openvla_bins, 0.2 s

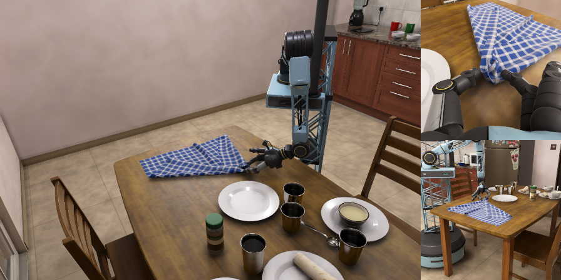R 200 134 1609, -81 37 46, 28 -46 84, 42, tips 0 -34 176, 30 117 164, 0 32 178, -30 119 162. Camera 968, -5 -87 -50

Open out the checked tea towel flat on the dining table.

130 128 127 128 128 128 74 128 128 128 128 129 127 128 128 128 128 129 127
